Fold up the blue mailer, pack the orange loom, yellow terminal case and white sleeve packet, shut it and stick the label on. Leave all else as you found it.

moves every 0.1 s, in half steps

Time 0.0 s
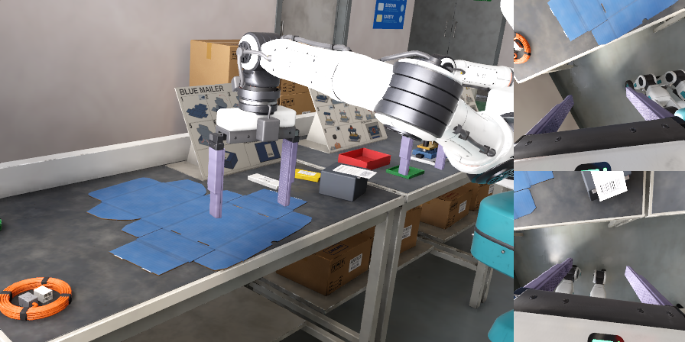C518 R614604593500600500584500554128e687546610 L503591472500600500584500555128e551528414

hold
L502502500
L503508504502498498500
L508516513504496497500e492518499
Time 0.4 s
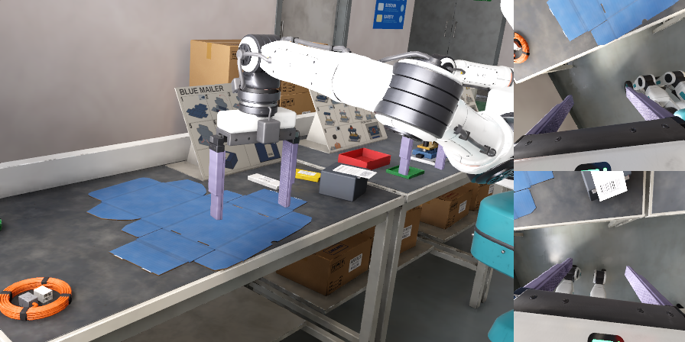C518 R614604593500600500584500554128e687546610 L504592473501600501583499555128e551529414

L513526524505496493500e484532500
L520536533507496489500e479536503
L527544544510494487500e475548505
L535546559510492487500e470554510
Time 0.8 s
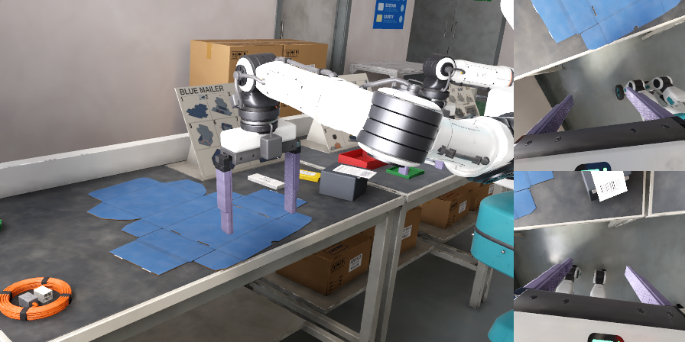C518 R614604593500600500584500554128e687546610 L509600481509599508580488558128e546537414

L541546572510494485500e465556520
L550544581508496483500e462558528
L557538590508500485500e457558541
L564530597506502487500e456550549
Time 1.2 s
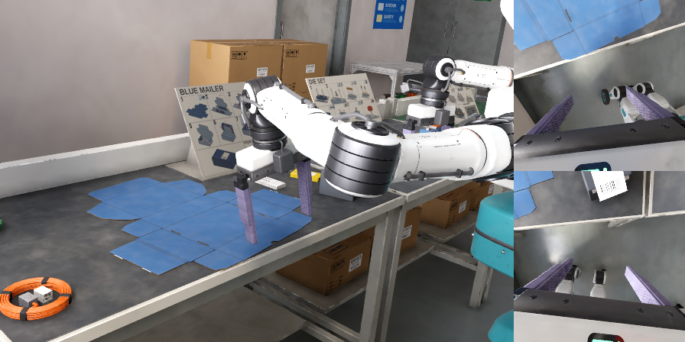C518 R614604593500600500584500554128e687546610 L520609500520597514577476559128e538550421

L570522600503502490500e456536561
L575514596501504492500e457530569
Re500500498 L576504588499506496500e460516576
Re500502500 L573498580496508501500e466500580
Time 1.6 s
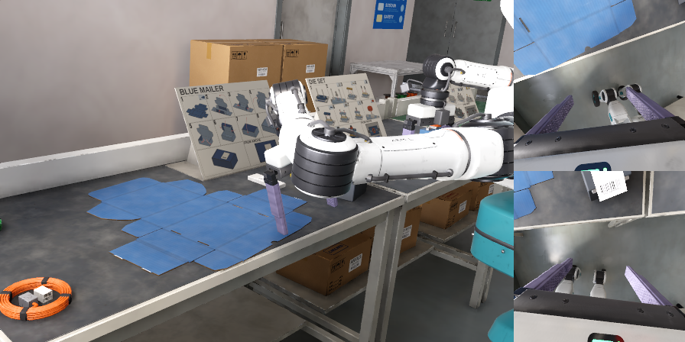C518 R614604593500600500584500554128e687546610 L536612521525596512578473557128e528556436

Re500504500 L568492569495508505500e472486581
Re500504500 L561492556495506509500e478478576
L551490545494504513500e485470571
L542490535494504515500e490462563
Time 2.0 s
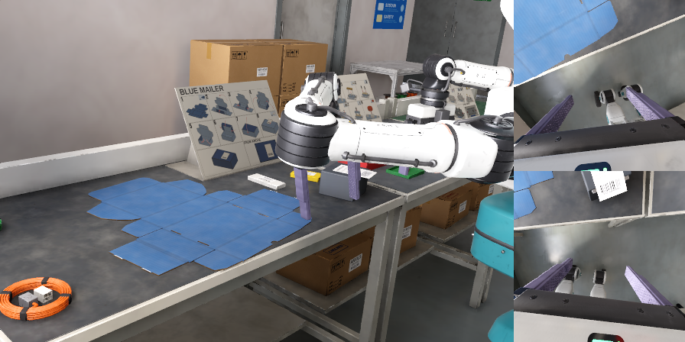C518 R614604593500600500584500554128e687546610 L549610533516598506582483554128e522552454

L533490526494504515500e496458560
L524490517494502515500e500458546
L517492512496500516500e503462539
L509492507496498514500e504468529
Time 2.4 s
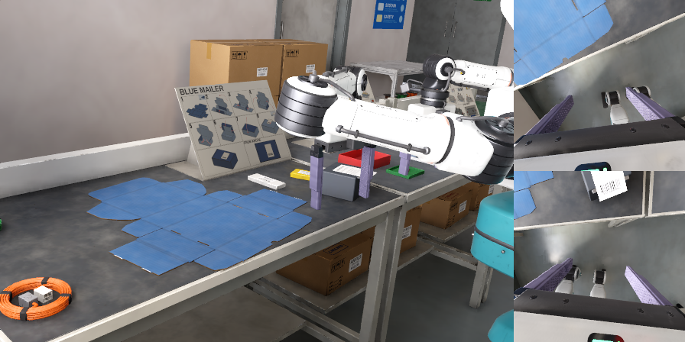C518 R614604593500600500584500554128e687546610 L554608537504600501584496554128e522543466

L505494505497498510500e504474519
L504498502499500506500
hold
L500500500500500500500
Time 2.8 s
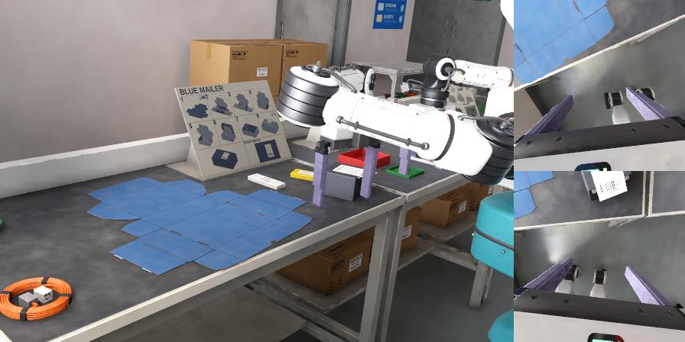C518 R614604593500600500584500554128e687546610 L554607537500600500584500555128e523539469

hold
hold
hold
B500500505
B500500515
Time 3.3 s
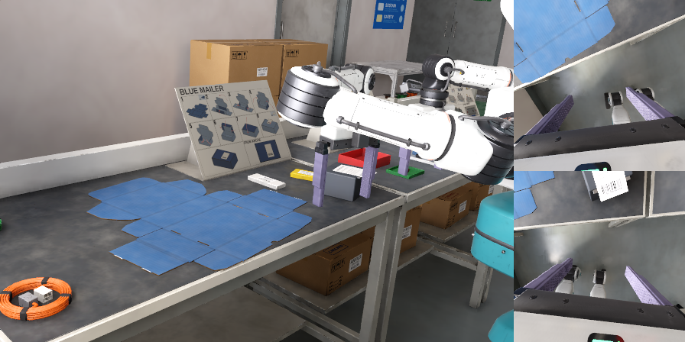C518 R613604593500600500583500555128e686546610 L554607536500600500583500555128e523539468

B500500526
B500500535
R498500500 L498500498 B500500544
B500500553
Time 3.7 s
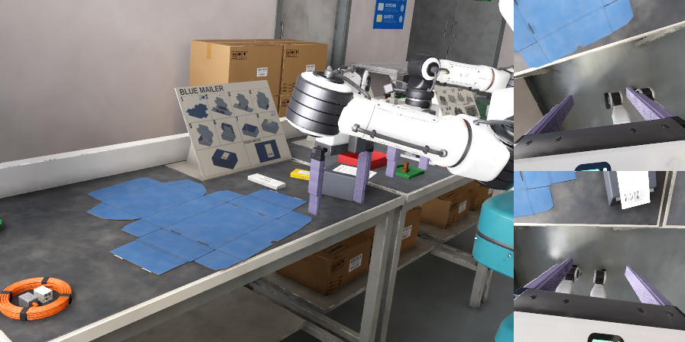C518 R601604587500600500576500565128e673546613 L549607523500600500576500565128e526539454

R498500498 B500500561
B500500567
B500500571
B500500575
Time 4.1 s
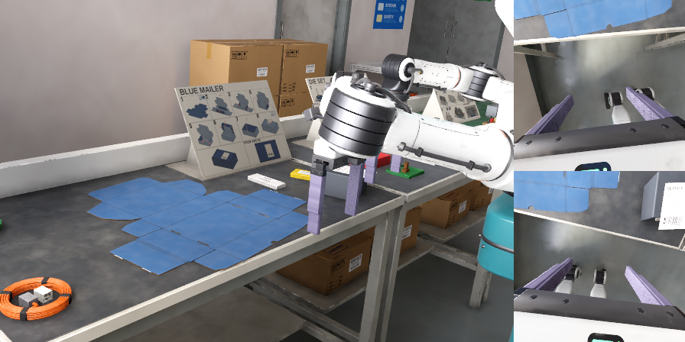C518 R582604573500600500561500579128e648546614 L545607500500600500561500579128e536539429

L500500498 B500500577
B500500578
B500500577
B500500575
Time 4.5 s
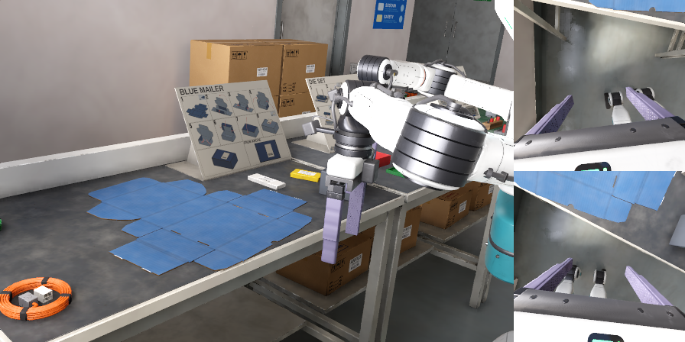C518 R565604553500600500540500592128e619546608 L546607473500600500540500592128e555539402

B500500571
B500500567
B500500561
L500500502 B500500553
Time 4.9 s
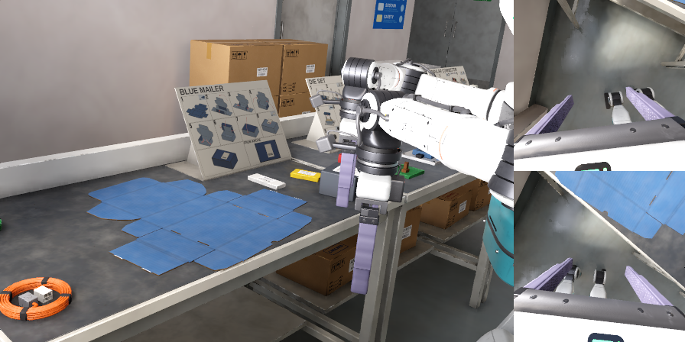C518 R555604534500600500521500598128e596546598 L551607452500600501521500598128e575539382

B500500545
B500500536
B500500526
R500500502 L500500502 B500500515
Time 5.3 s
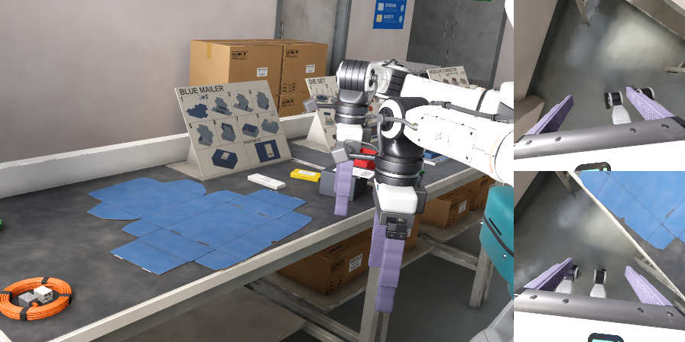C518 R551604523500600500511500599128e584546591 L556607442500600500511500599128e588539374

hold
hold
hold
hold
hold
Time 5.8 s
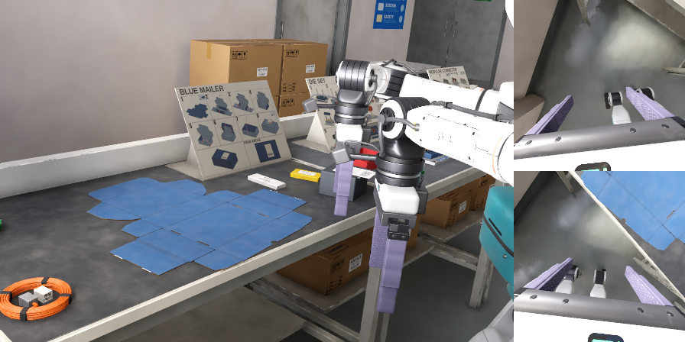C518 R551604523500600500511500599128e583546590 L556607442500600500511500599128e589539374

B503500497
B512500488
B525499475
L496502503 B537499464
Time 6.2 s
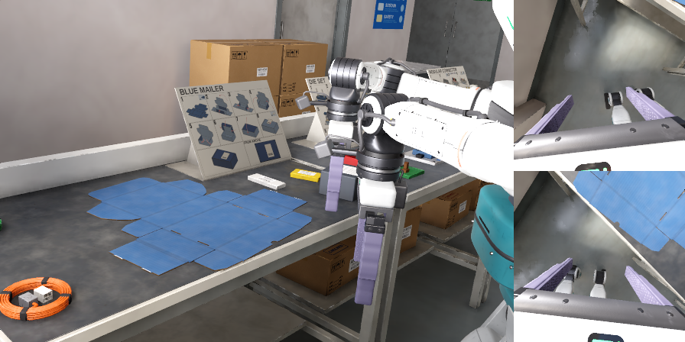C518 R545604530500600500516500599128e582546594 L546607448500600500516500599128e579539377

R498502504 B547498455
B554498447
B559497441
B562496438
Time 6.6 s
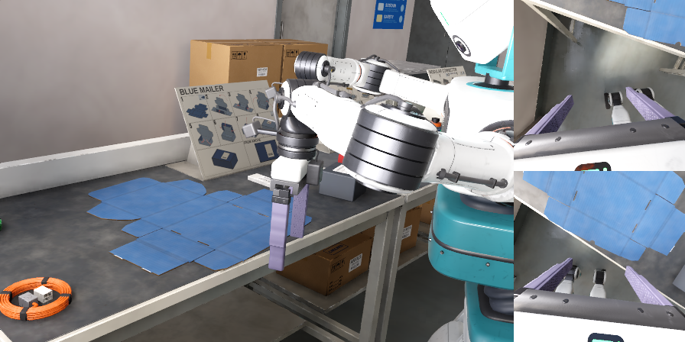C518 R529604552500600500533500595128e576546609 L516607472500600500532500595128e539539395

R500502502 B563496438
L500500502 B561497440
B555497445
B548497452
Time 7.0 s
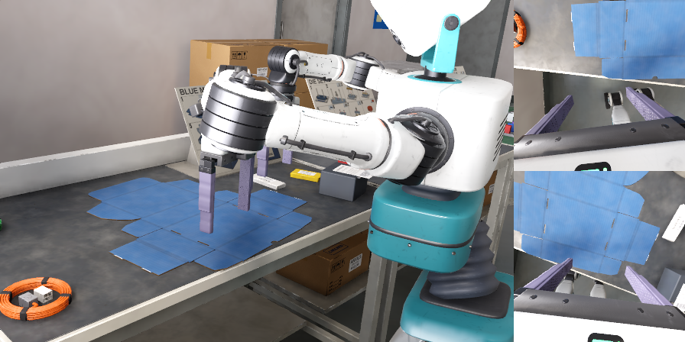C518 R517604580500600500549500587128e573547627 L489608502501600500549500587128e497539424

R502498498 B539498461
L502498498 B529499471
B517500483
R500498496 L502498496
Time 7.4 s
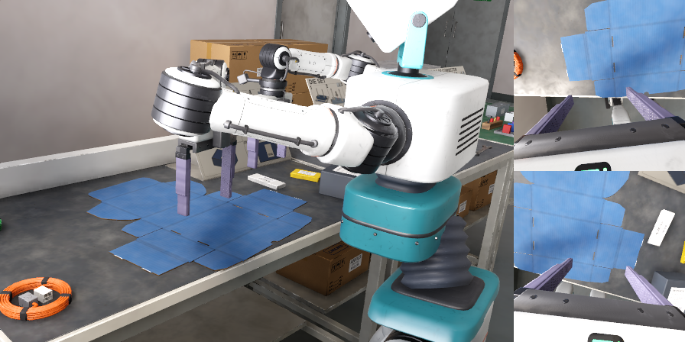C518 R513604592500600499556500583128e573547636 L480607517501600500555500583128e478539441

hold
R500498498
L498500500
hold
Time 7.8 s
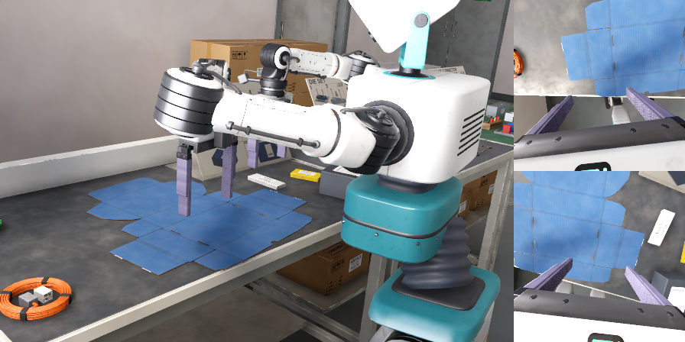C518 R513604591500600500555500583128e572546636 L480607516500600500555500583128e479539441

hold
hold
R528522503500500500460 L525520525509500495460
R556546507502502498460 L550540553516502488460
R567554508502504498460 L559548562518504486460
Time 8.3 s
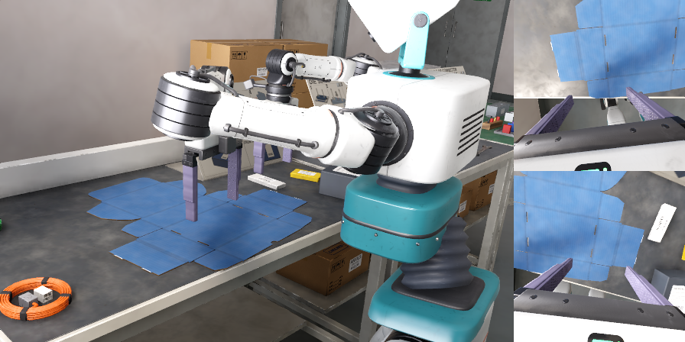C518 R519609592501600501556499583128e576549639 L485612521504600506555493583128e477541443

R565554508 L559546562520502486500
R565554508500502498460 L557546562520502486460e489518525
R565554508502502498460 L559546562520502486460
R564552508502502498460 L559546560520502486460
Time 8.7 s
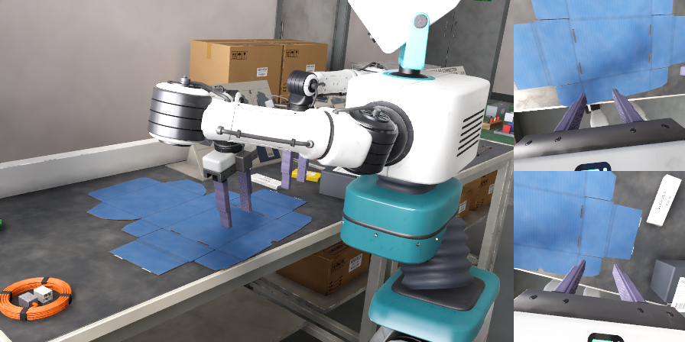C518 R533621594501600502557498582056e587555644 L498622535515597519555476580052e474546449

R560556507500502498460 L553548557520502486460
R544566505500502498463 L539562543515502490467
R526572503 L525572525511500495500
R510558501 L511560511
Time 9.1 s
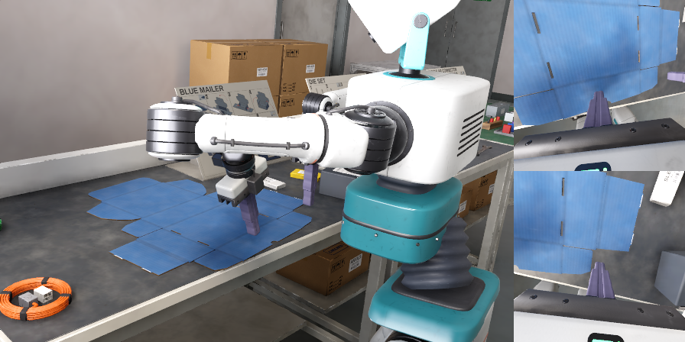C518 R543635595502600503558497581000e595562646 L507635545522593530554463576000e472555455

R502538500 L501538504
R500518500e494498497 L500520500
Re498494500
hold
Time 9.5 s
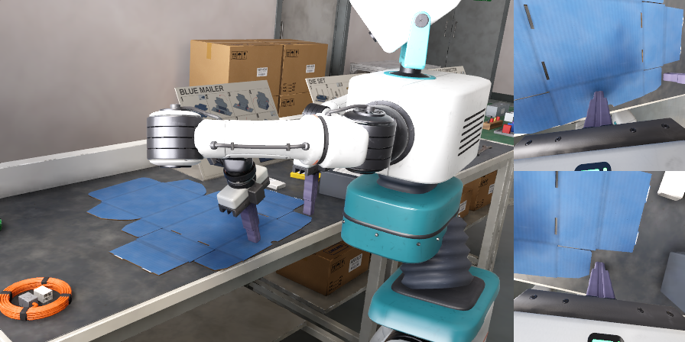C518 R544640595502600503558497581000e595563646 L507639545521593531554462575000e472556455

hold
R493502495
R487502488
R484502482
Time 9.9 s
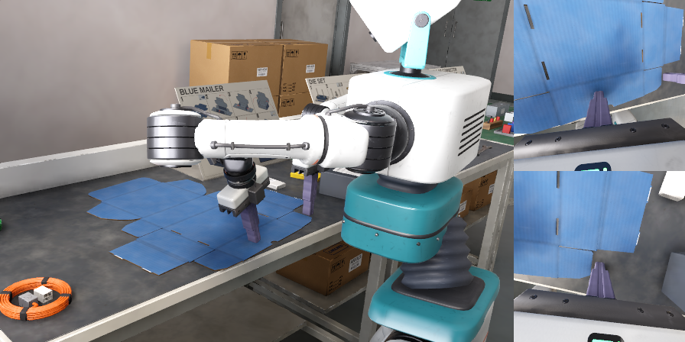C518 R543640594502600503558497581000e593563646 L507639545521593531554462575000e472556455

R486500484
R489494489489500507500
R491486493478500515500
R491480491473498521500
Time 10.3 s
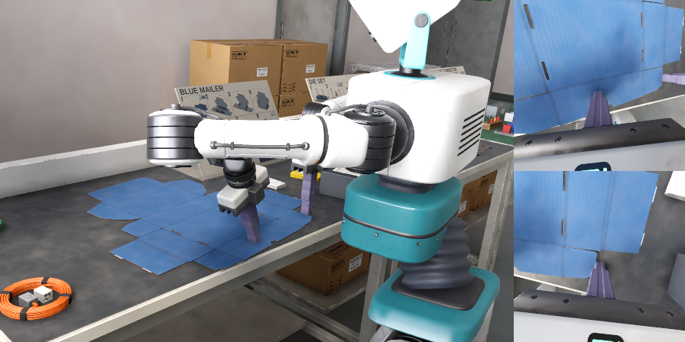C518 R542639593498600496559505581000e597564647 L507639545521593531554463575000e472556455

R489478491475498519500
R488472486478500515500
R482468480482500514500
R474466468
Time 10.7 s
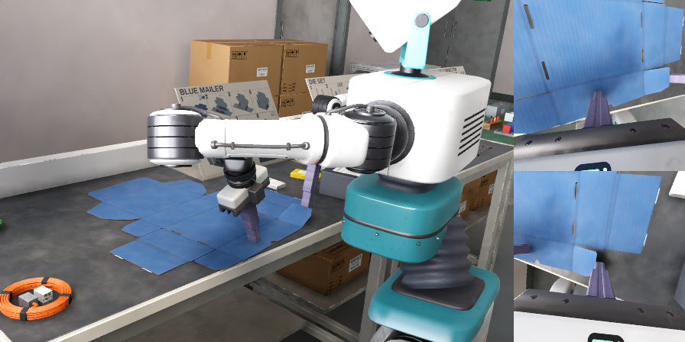C518 R541633591487597481557523579000e609563649 L507639545521593531554463575000e472556455

R465466455
R457474442
R452490433
R453506438
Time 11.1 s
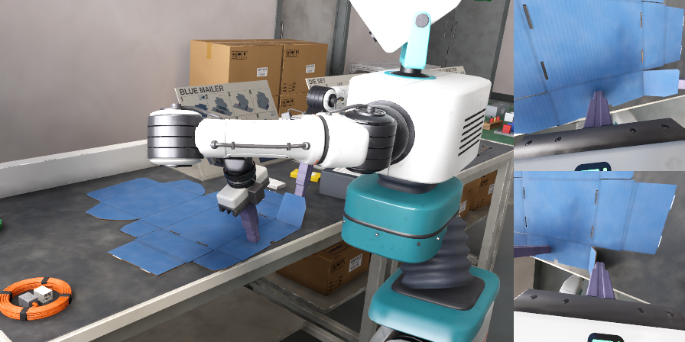C518 R533627581486597480556524579000e597562647 L507639545521593531554463576000e472556455

R460500449
R464510453500500500500e436502478
R465524455502500498500e433504471
R470536464507500495500
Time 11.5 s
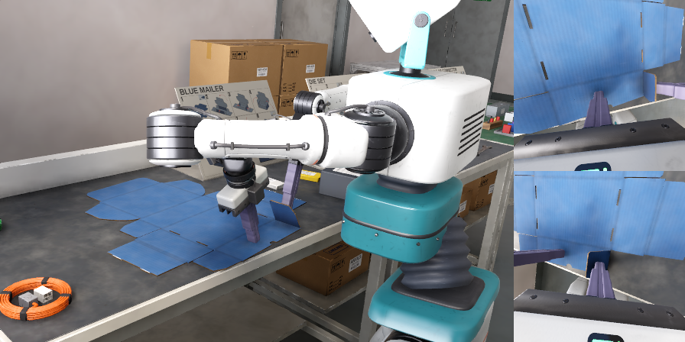C518 R525630570487597481557523579000e581563641 L507639545521593531554463575000e472556455

R477546473509500495500 L502510498
R486546484506500497500 L493480489496502500500
R493540491502500498500 L481450473492502503500e505464478
R498522498 L460454447487500510500e509462459
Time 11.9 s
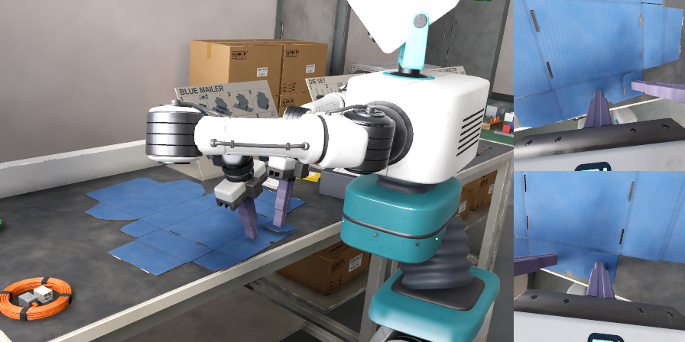C518 R522638566490599486557517580000e573566636 L505633542520594528555466576000e473553453

L441484420482500516500e516476454
R500518498 L431502409478500515500e517486448
L431502407476500515500e518490452
L429500408476500517500e517490458
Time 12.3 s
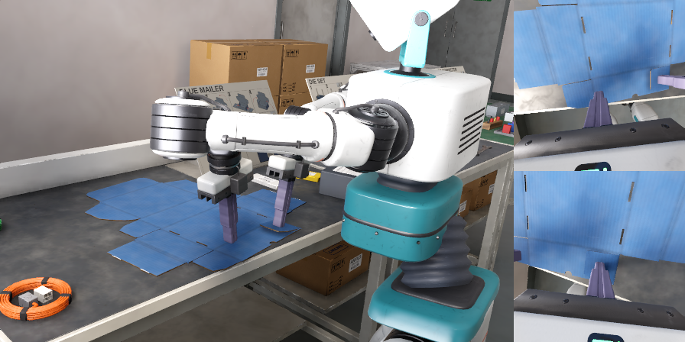C518 R522638566489598486557517580000e573566636 L492631523509599514558484580000e477549442

L431504409476500517500
L439524422480498514500
L455544440483498510500
L474544466489500507500
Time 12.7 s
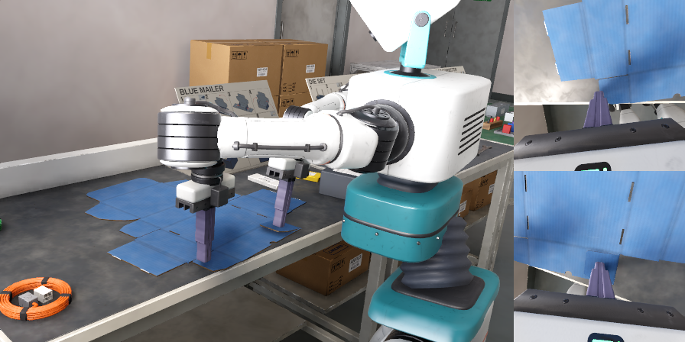C518 R522638566490599486557517580000e573566636 L480636507500600499558501582000e480550434

L491532489
L498516500
hold
L498504500
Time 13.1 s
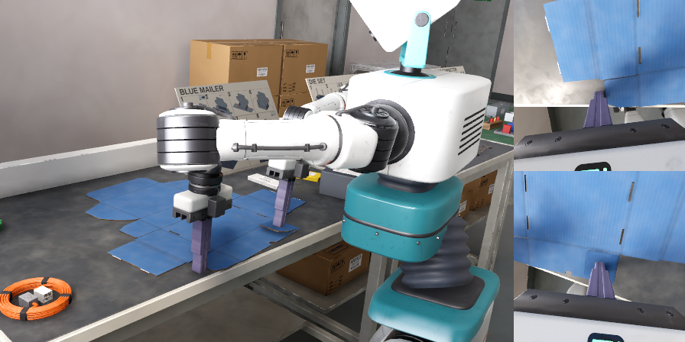C518 R522638566489598486557517580000e573566636 L479640505498600497558503581000e479551435

hold
L500504502
L501504506
L505502511
L508502515
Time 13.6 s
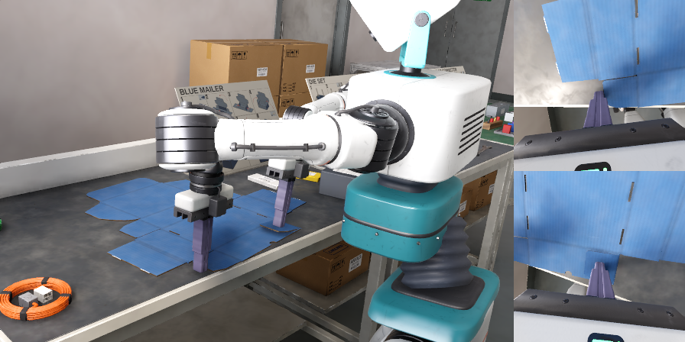C518 R522638566490599486557517580000e573566636 L480640506498600497558504581000e479551436

L508500515502500498500
L506494513511500491500
L506488513522500483500
L508482513529502479500
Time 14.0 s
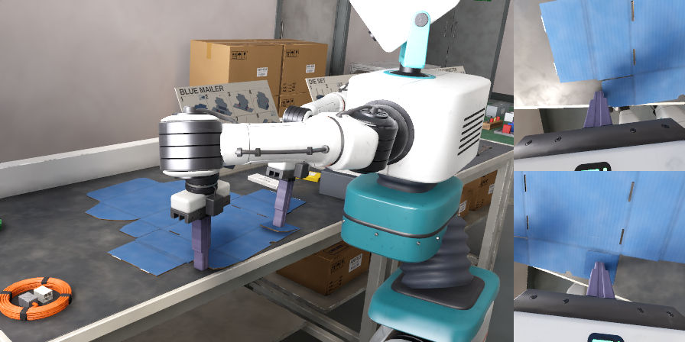C518 R522638566490599487557517580000e573566636 L480638507505600506558492581000e481552432

L508478515527502481500
L512474518522500485500
L515470524518500488500
L526466535513500492500
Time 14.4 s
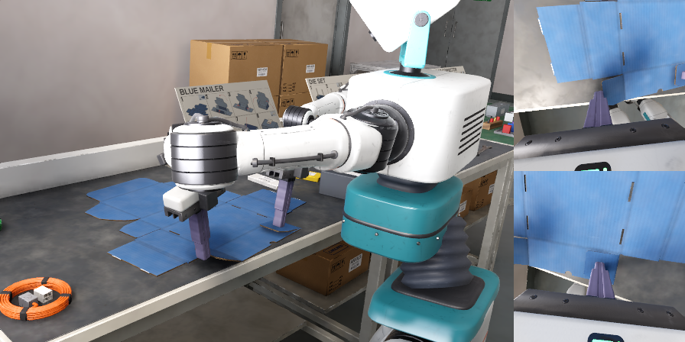C518 R522638566490599487557517580000e573566636 L481632509513597519556477579000e486553424

L534466549e487482521
L543478560e475482539
L548494565
L543502560
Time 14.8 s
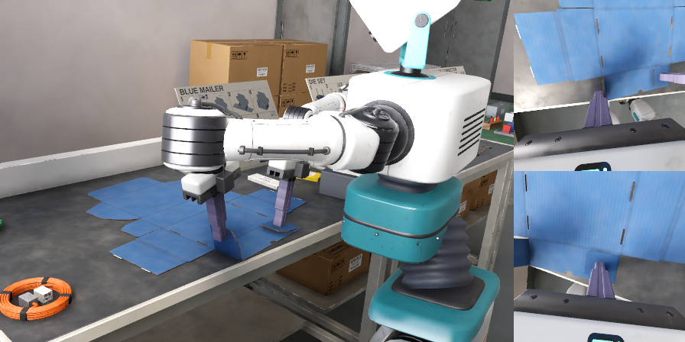C518 R522638566490599486557517580000e573566636 L490627520514597520556475579000e482550431

L538500553
L534512549500500500500
L531524544496500503500
L526538537493500505500e475498571
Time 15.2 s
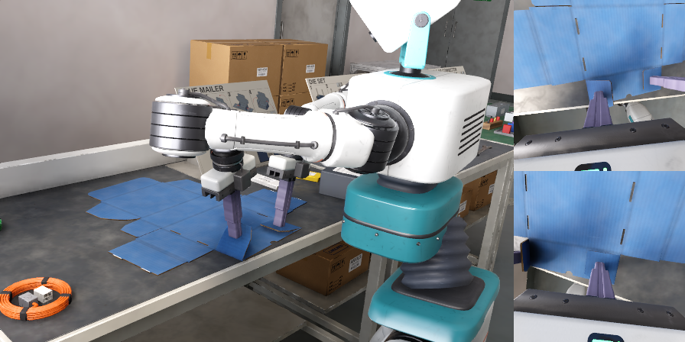C518 R522638566490599487557517580000e573566636 L497630531512598518557478579000e476549444

L520546531491500505500e479500570
L512546518494500503500
R499512496 L503532508
R502478502494500503500 L491482491504500497500
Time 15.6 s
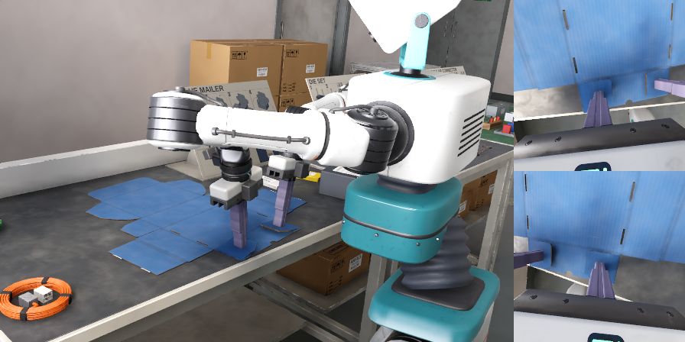C518 R522637566490598486557517580000e573566636 L499637534511598514557482580000e472550455

R510442513489500507500 L481438475509500493500
R524424535489500509500 L467424456511500493500
R536436551491500507500 L455438444509502495500
R536466567 L438468450
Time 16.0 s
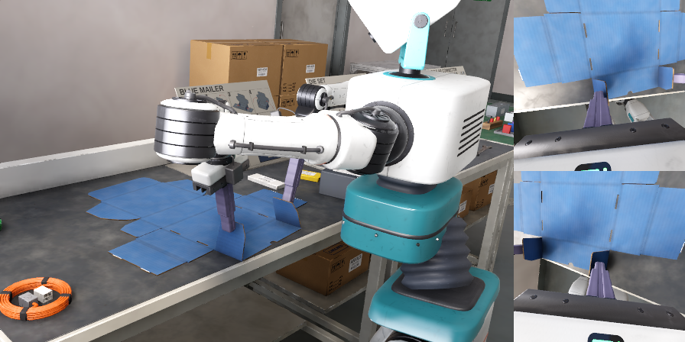C518 R528623575484596479556526578000e586561644 L491623524515597522556474578000e479548437

R527490578 L423492468500500498500e516502470
R489502575 L422504512e492492515
R449504568502500498500 L429508554500500500500
R435510568507500495500e467494492 L443512584502500498500
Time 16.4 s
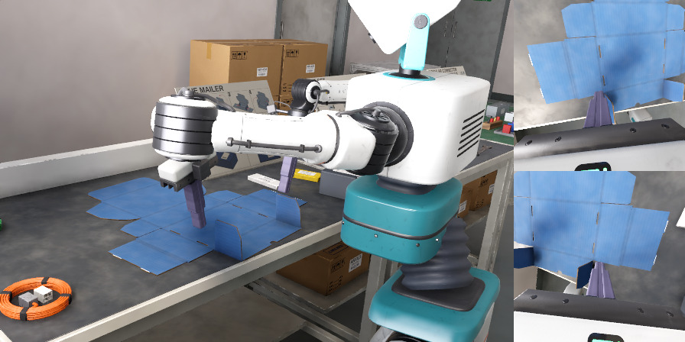C518 R523623591485597480556525579000e596561647 L475624529516596522556473578000e478548439

R436512573511500491500e455486488 L460514596504500497500
R442516575513500490500 L469518599504500499500
R444518578515500492500 L469518601506500499500
R446518580515500492500 L469516603506498497500
